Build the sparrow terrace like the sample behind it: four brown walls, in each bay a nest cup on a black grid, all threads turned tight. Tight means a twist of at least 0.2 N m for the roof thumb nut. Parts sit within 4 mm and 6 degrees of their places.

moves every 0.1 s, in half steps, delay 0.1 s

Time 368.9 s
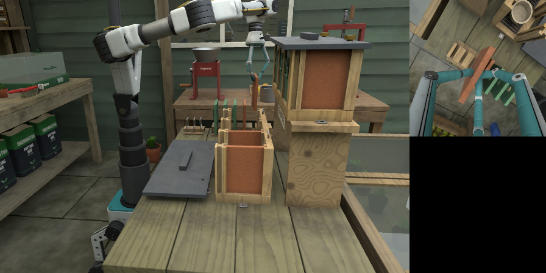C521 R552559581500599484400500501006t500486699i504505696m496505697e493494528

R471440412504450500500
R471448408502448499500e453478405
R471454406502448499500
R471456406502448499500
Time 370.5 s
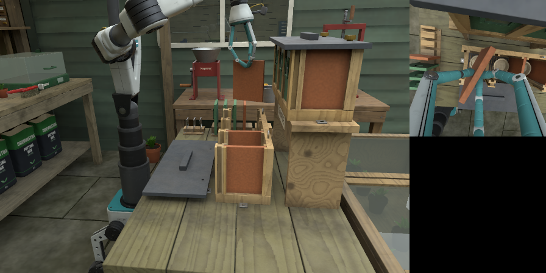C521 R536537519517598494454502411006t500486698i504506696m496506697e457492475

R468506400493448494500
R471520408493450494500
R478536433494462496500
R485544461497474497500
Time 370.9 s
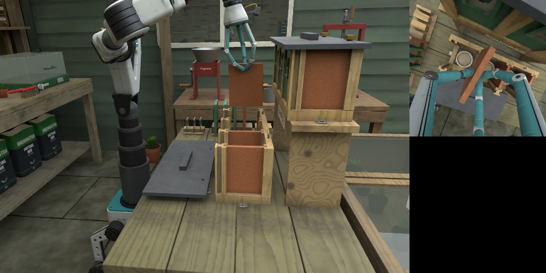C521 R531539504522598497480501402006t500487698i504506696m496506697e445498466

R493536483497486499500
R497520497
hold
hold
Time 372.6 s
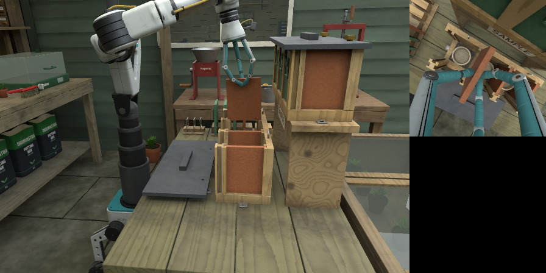C521 R530550500522598501490503401006t500487698i504506696m496506697e438505462

R502500504
hold
R499498503
hold
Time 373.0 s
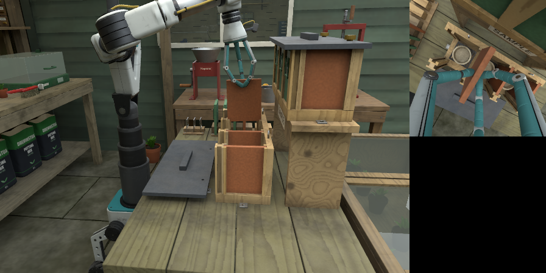C521 R530551500520598501490503401006t500487698i504506696m496506697e439505462

hold
R503516501501500502500
R507536501501500506500e504508500
R507566501e504518498
R505586502e501522497
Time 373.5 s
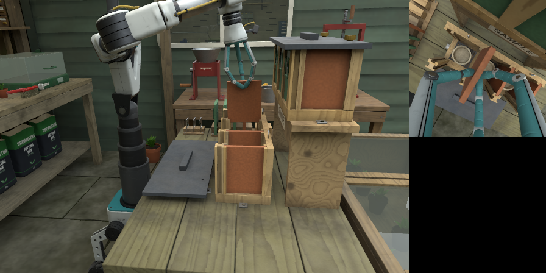C521 R531553500519598501490503401006t500487698i504506696m496506697e440505462

R501604502e495532493
R498614501e490534491
R496616502
R497610503
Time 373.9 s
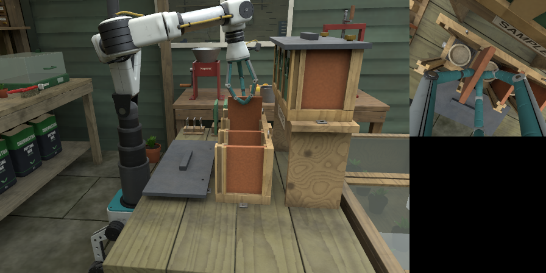C521 R532568500517599501489502401006t500487698i504506696m496506697e440509462

R497590503
R497568503t500515495i488490494m512490494
R497540503t500505498i496497498m504497498
R496520502500500500500t500499500i501500500m499500500
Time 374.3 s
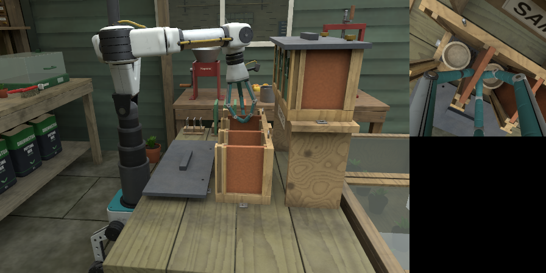C521 R532584500517599501489503401006t500486698i504506696m496506697e439513461

Rt500499500i501500500m499500500
Rt500499500i501500500m499500500
Rt500498500i502501500m498501500
R499498503t500494500i507503500m493503500
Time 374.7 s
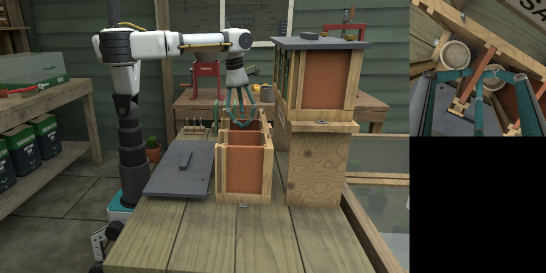C521 R531587500517599501490503401011t500484699i506507697m494507697e439514461

Rt500492500i511504501m489504501
Rt500496501i510503502m490503502
hold
Ri503500501m497500501
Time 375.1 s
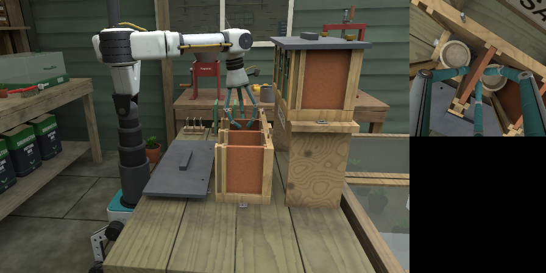C521 R531587500517599501489503401029t500476699i516511698m484511698e439514461

R499482503
R499458503i501500501
R496434511500506500500
R489416526501518502500
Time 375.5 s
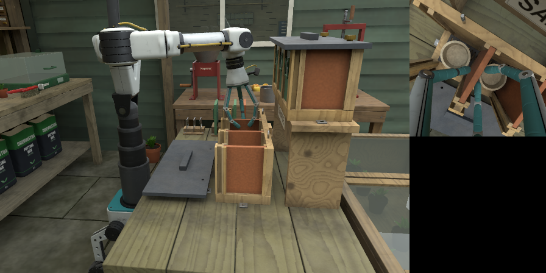C521 R532585500517599501489503401032t500477700i519511699m481511699e439514461

R482416549502532504500
R475428574502542506500
R472446592501548506500e537468521
R471460604501552506500
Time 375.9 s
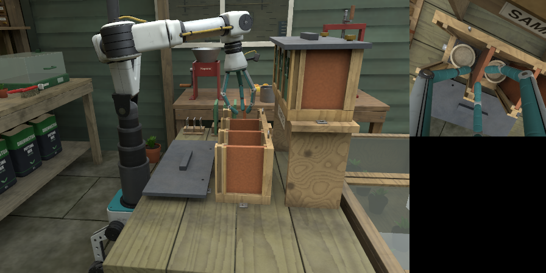C521 R530573506516599500476504403032t500477700i520511700m481511699e441510462

R473470610501552506500
R476478612500552504500
R481482613500554504500
R488484614500554504500
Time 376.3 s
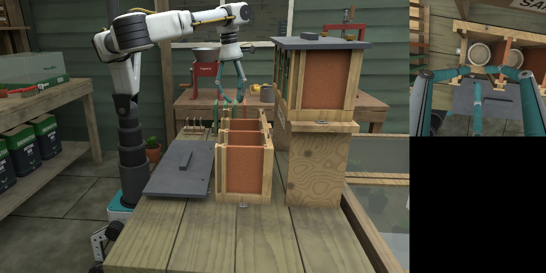C521 R525568522512599496451503413032t500477700i520511700m481511699e450505467

R495488615499554503500e573470558
R502492617499554503500
R508494616498554501500
R515496616498554501500
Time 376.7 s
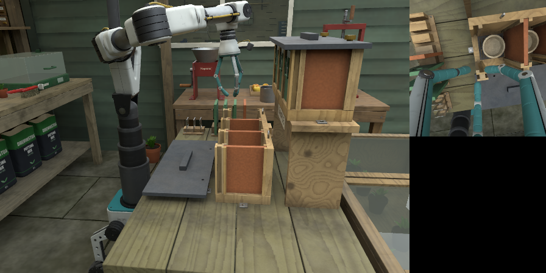C521 R524566539509599493428501431032t500477700i520511700m481511699e462501476

R522500612498552501500
R528504610496552502500
R534508610496552502500
R539510607496554500500
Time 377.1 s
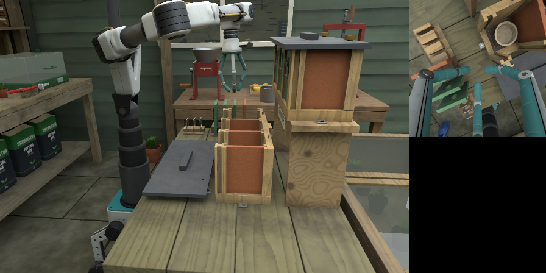C521 R527566556505599489411500454032t500477700i520511700m481511699e475497490

R545514605495554498500
R548518601495552498500
R550528596495552498500
R550540592494552496500e547514604
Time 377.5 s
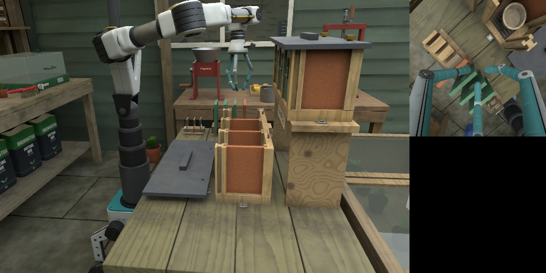C521 R534569572501599486402498482032t500477700i520511700m481511699e486497507

R542552573496546495500
R528558549496532495500
R513550525498520496500
R504534509
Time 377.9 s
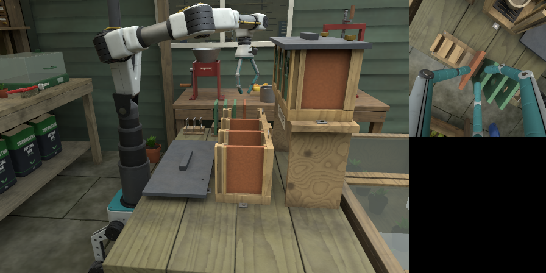C521 R541576584498599483400499507032t500477700i520511700m481511699e493500522

hold
hold
hold
hold
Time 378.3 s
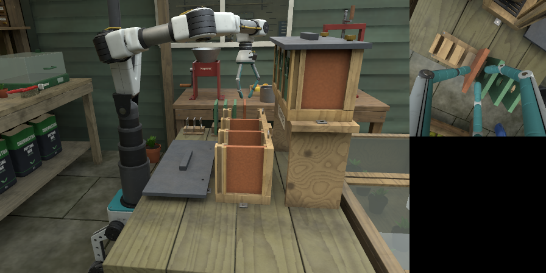C521 R542580585498598483401500511032t500477700i520511700m481511699e494502524

R497512503
R497526503
R497542503
R497550503
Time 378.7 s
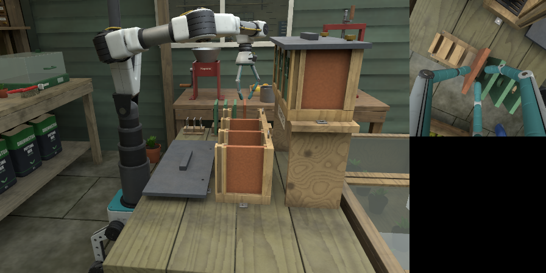C521 R542583585498599483401500511032t500477700i520511700m481511699e494503523

R497548503
R499540503t500503500i497498500m502499501
R498528501t500509500i492496500m507496501
R498516501t500504500i498499500m502499500
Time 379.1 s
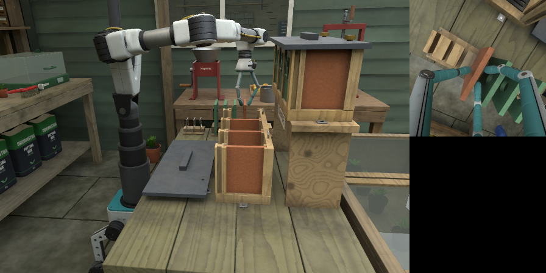C521 R542590585498599483401500511028t500479700i518510700m482510700e495507524

Rt500507498i491495497m509495497
Rt500503500i498498500m503498500
Rt500499500i497498500m503498500
Rt500501500i500499500m500499500
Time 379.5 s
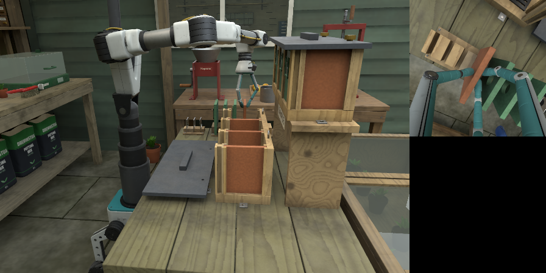C521 R542592585498599483401500511016t500484700i511507699m489507699e495508524

Rt500510497i490494496m510494496
Rt500517493i481489491m519488491
R499494503t500520492i478486489m522485489
R497474503t500520492i485486492m516486491
R497448503t500521493i485485493m516485492
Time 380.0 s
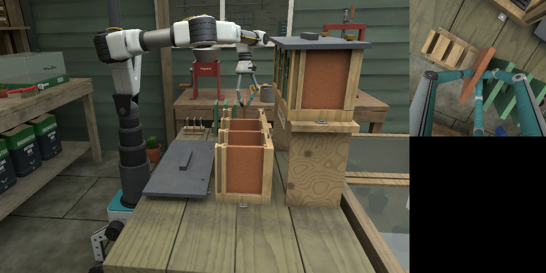C521 R542592585498599483401500511006t500487698i504506696m496506697e495508524

R497410503m515485492
R498380501t500520493i482486491m518486491
R498362501500498500500
R496358502500494500500
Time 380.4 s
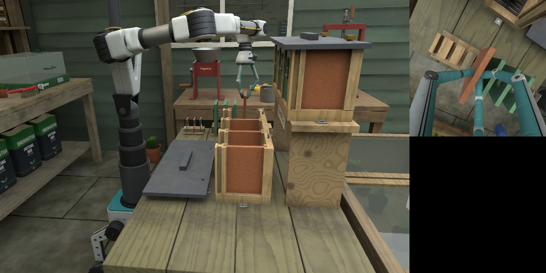C521 R542579585499599483401500511006t500486699i504506697m496506697e494503523

R494374496501482502500
R494396487503468501500
R493418473503458501500
R491432463504452500500
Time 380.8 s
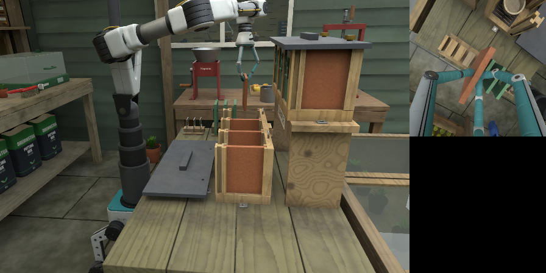C521 R542560584500599484400500501006t500486699i504506697m496506697e491493523

R488440453502450499500
R487446449502450499500
R486452443502450499500e468482440
R487456440502450499500
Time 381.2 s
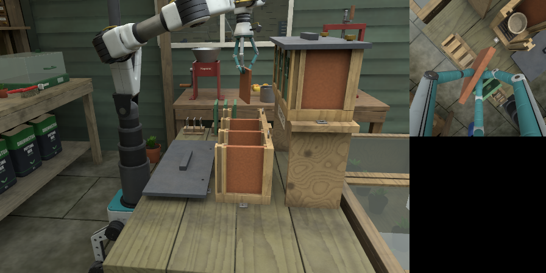C521 R540551577504599486403501474006t500486699i504506697m496506697e487490515

R487460438502448499500
R486464436501448497500
R485466435499448498500
R486470432499450498500
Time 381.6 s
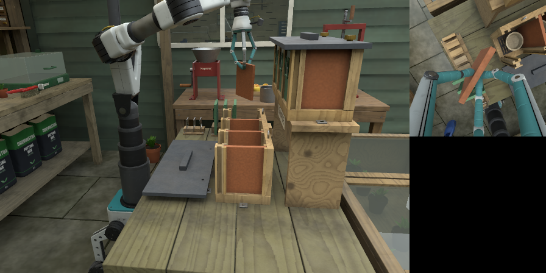C521 R539545567509599489414502449006t500486699i504506697m496506697e482488505

R486472432499450498500
R486474432498450496500
R486476432498448496500
R483478431496448495500
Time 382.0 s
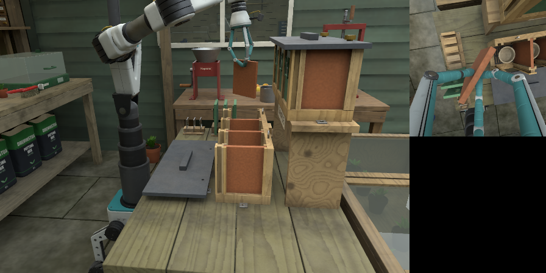C521 R537541556513599492431503427006t500486699i504506697m496506697e475488495

R485482430496448495500
R485484430496450495500
R485488430496450495500
R485494428496450495500
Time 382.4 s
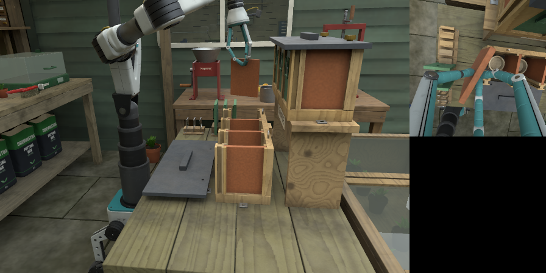C521 R536539545518598494454503411006t500486699i504506697m496506697e468490486

R485502430495450493500
R485512435493452494500e444526446
R488526453494462496500e455526456
R493536473497472497500e467522468
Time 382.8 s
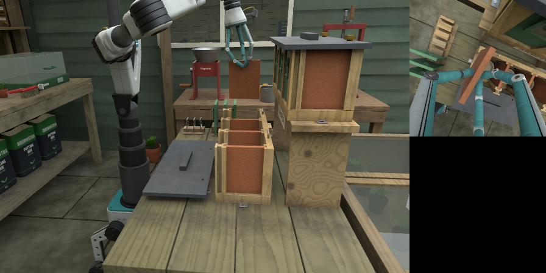C521 R534539534522598497480501402006t500486699i504506697m496506697e460494477

R495532489e481520480
Re491516489
hold
hold
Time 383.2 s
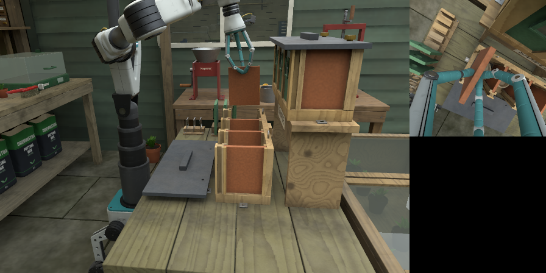C521 R534544531523597498489501401006t500486699i504506697m496506697e456497473

hold
hold
R497506503500498496500
R497516503501496493500
R495520504
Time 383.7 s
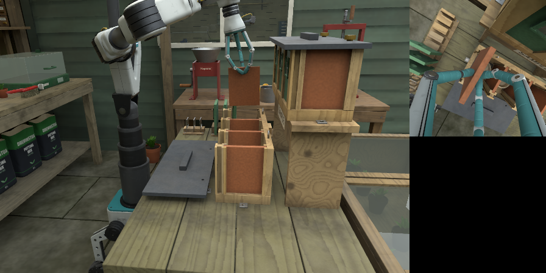C521 R534545531524597498489501401006t500486699i504506697m496506697e456497473

R497518503
R497514503
R497512503
R496508502501500502500
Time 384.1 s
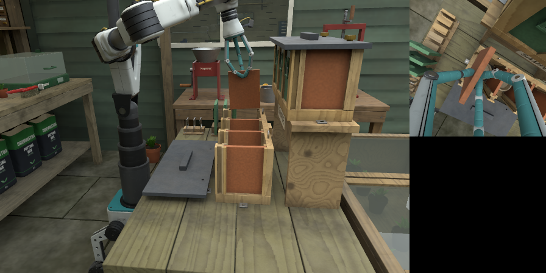C521 R534548531526597499491502400006t500486699i504506697m496506697e454499471

R494506502502500504500i483485490
R497504503501500506500
R499504503
R502504504500500504500
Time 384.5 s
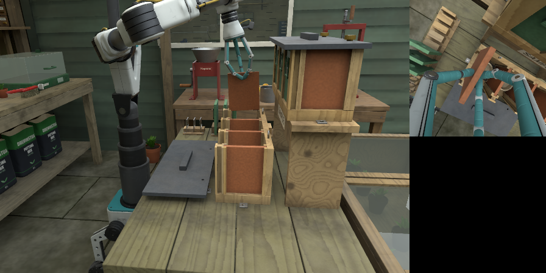C521 R533550531524597500490502400006t500486699i504506697m496506697e455500471

R501504502
R501502502501500502500
hold
hold
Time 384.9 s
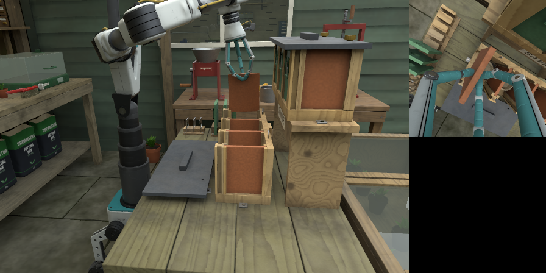C521 R534551531522598500490502400006t500486699i504506697m496506697e455500472

hold
R503516503499500503500
R507538501501500506500
R507566501
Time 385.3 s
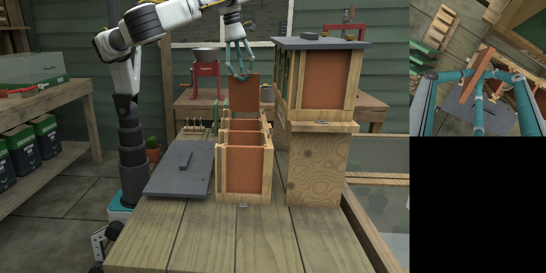C521 R534552531521598500490502400006t500486699i504506697m496506697e456500472

R505586502
R501604502e495540489
R499614503e495540489
R499616503
